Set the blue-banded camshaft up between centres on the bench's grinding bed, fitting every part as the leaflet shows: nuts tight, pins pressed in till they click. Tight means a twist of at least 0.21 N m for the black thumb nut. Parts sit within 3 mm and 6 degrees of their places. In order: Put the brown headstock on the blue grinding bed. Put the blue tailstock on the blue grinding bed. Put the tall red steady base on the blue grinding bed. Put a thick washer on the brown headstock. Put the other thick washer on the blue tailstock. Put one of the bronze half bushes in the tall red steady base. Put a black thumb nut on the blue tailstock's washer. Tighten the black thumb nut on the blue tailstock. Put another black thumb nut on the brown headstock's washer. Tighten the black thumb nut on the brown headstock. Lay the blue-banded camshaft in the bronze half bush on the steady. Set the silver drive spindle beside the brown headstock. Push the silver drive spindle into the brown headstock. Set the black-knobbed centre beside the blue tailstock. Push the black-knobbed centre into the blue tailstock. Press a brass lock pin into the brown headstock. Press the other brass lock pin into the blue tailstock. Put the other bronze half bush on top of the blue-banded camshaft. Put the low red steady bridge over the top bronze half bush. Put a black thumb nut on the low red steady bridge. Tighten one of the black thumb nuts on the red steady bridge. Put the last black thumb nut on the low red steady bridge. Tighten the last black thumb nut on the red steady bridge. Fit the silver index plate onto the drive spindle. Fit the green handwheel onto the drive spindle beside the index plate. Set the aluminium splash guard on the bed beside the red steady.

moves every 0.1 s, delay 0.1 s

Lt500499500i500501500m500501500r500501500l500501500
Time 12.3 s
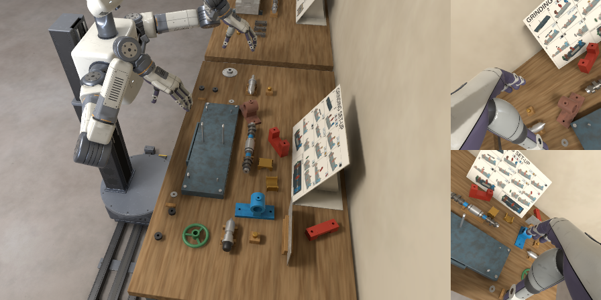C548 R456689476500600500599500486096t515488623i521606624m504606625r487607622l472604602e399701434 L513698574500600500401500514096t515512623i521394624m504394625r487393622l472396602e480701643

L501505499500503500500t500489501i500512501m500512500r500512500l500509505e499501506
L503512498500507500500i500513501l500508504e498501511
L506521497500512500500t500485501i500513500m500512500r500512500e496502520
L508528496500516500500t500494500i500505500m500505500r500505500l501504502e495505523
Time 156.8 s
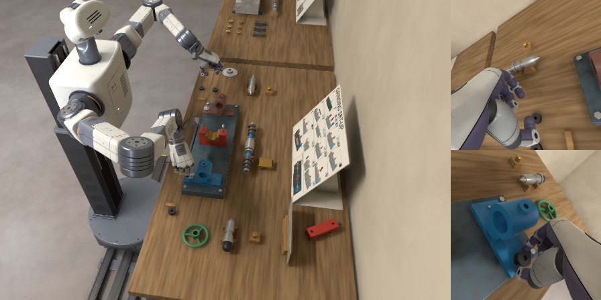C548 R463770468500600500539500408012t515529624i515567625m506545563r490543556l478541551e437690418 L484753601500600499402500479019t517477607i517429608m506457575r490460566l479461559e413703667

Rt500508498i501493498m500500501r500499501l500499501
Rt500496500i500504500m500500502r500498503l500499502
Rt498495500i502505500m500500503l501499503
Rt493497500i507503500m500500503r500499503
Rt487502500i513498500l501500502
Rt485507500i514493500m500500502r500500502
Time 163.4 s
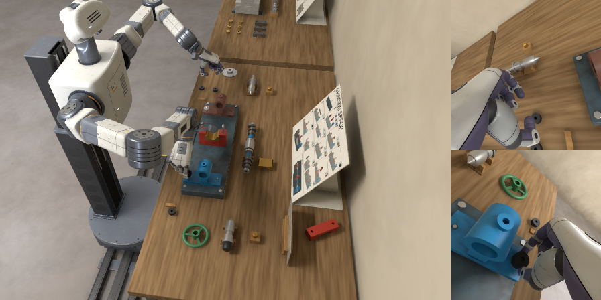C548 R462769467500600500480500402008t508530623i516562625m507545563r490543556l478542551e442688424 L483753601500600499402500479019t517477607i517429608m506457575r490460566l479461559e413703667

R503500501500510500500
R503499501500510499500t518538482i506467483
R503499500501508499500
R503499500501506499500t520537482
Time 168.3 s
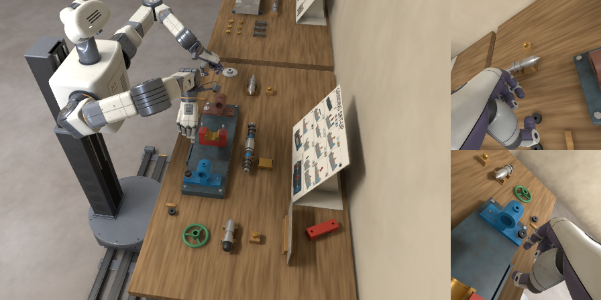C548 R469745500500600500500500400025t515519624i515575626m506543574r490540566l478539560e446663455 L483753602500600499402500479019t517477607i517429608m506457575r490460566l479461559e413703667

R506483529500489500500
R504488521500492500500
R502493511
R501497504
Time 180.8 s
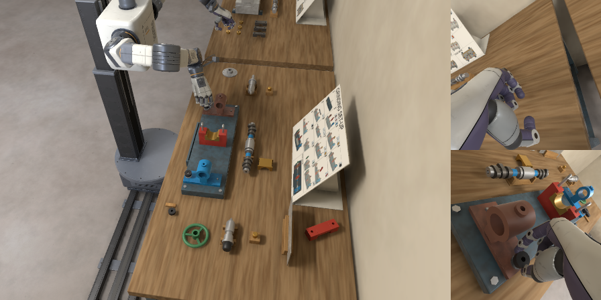C548 R477769566500600500539500408004t504532625i527559626m507545569r490542561l478541556e448678522 L498753705500600499402500479019t517477607i517429608m506457575r490460566l479461559e428703771

Rt513511497i494488494
Rt513512496i493487494m500500501
Rt514513496i493487494
Ri494486495
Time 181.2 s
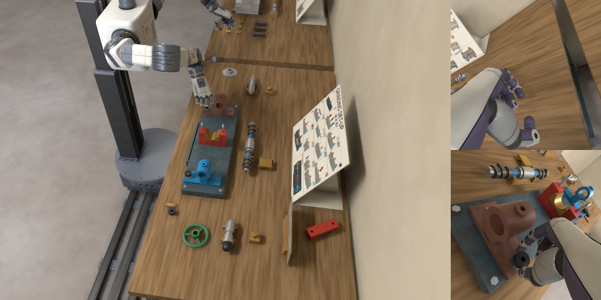C548 R478769566500600500539500408009t508529625i522561626m507545569r490542561l479541556e448678522 L498753705500600499402500479019t517477607i517429608m506457575r490460566l479461559e428703771

Rt512516496i496485495
Rt510517495
Rt503500499i497501499
Rt502497499i499504499
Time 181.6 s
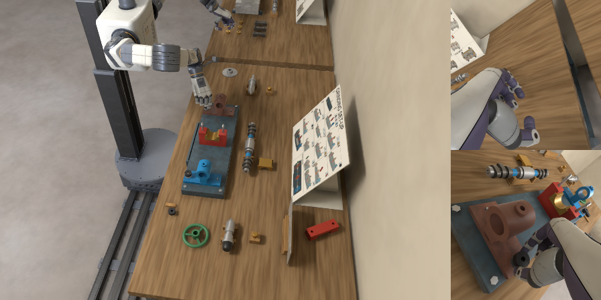C548 R477769566500600500539500408013t515526625i516564626m507545569r490542561l479541556e448678522 L498753705500600499402500479019t517477607i517429608m506457575r490460566l479461559e428703771

Rt501496499
Rt496498500i504502500
Rt490501500i510499500
Rt486505500i514495500
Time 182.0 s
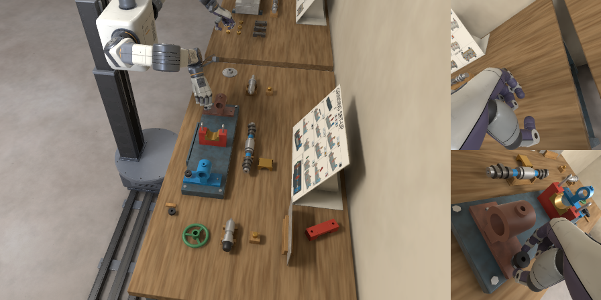C548 R478769566500600500539500408018t511523625i520567626m507545569r490542561l479541556e448678523 L498753705500600499402500479019t517477607i517429608m506457575r490460566l479461559e428703771

Rt487507500i512493500
Rt495509500i505492500
Rt504512500i496489498
Rt511515499i492485496
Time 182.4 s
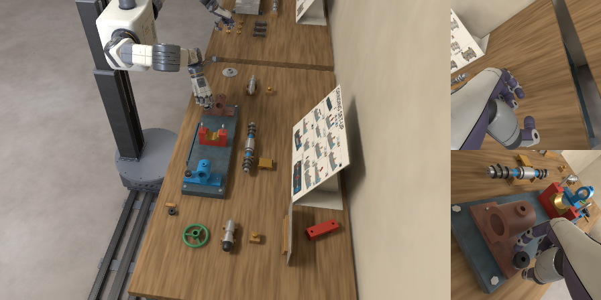C548 R478769566500600500539500408004t501532625i530558626m507545569r490542561l479541556e448678522 L498753705500600499402500479019t517477607i517429608m506457575r490460566l479461559e428703771

Rt514510499
Ri494488496
Rt513510498i493488495
hold
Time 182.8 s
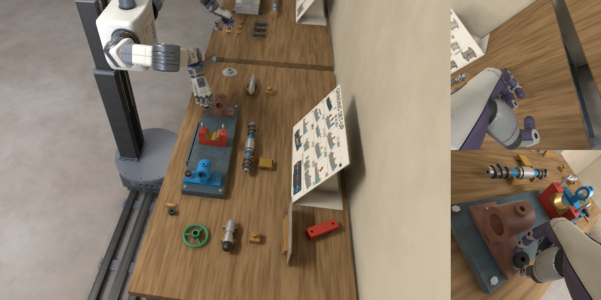C548 R477769566500600500539500408005t504532625i529558626m507545569r490542561l479541556e448678522 L498753705500600499402500479019t517477607i517429608m506457575r490460566l479461559e428703771

Rt513512497i493487494
Rt513513496i493487494
Rt514514495i493486494
hold
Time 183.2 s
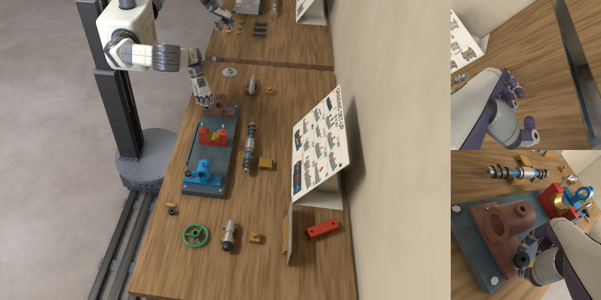C548 R478769566500600500539500408011t509528625i520562626m507545569r490542561l479541556e448678522 L498753705500600499402500479019t517477607i517429608m506457575r490460566l479461559e428703771

Rt511517495i497484495
Rt504501500i497500500
Rt502498500i498503500
Rt501496499i500504499
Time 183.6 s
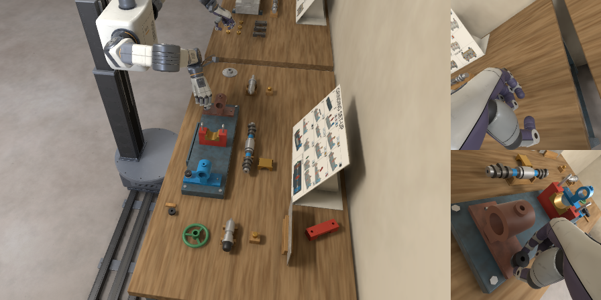C548 R477769566500600500539500408014t515526625i515565626m507545569r490542561l479541556e448678522 L498753705500600499402500479019t517477607i517429608m506457575r490460566l479461559e428703771

Rt499497499i503503499
Rt492499500i508500500
Rt487504500i513497500
Rt485507500i513493500
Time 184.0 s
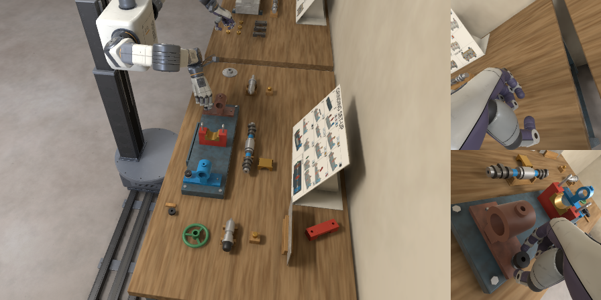C548 R478769566500600500539500408017t508524625i523566626m507545569r490542561l479541556e448678522 L498753705500600499402500479019t517477607i517429608m506457575r490460566l479461559e428703771

Rt492509500i508492500
Rt501511500i500490499
Rt509514499i493486496
Rt512514498i492484495
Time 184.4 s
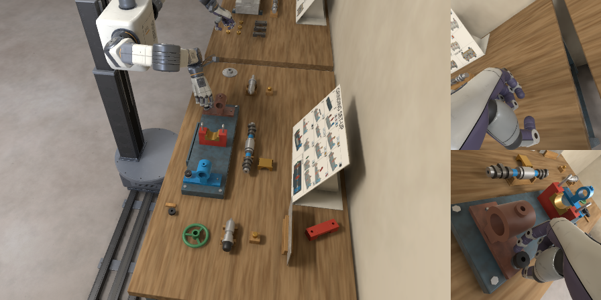C548 R478769566500600500539500408004t501533625i530558626m507545569r490542561l479541556e448678522 L498753705500600499402500479019t517477607i517429608m506457575r490460566l479461559e428703771

Rt513509499i493487496
Rt513509499
Rt513510498i492488495
Rt513511497i492487494
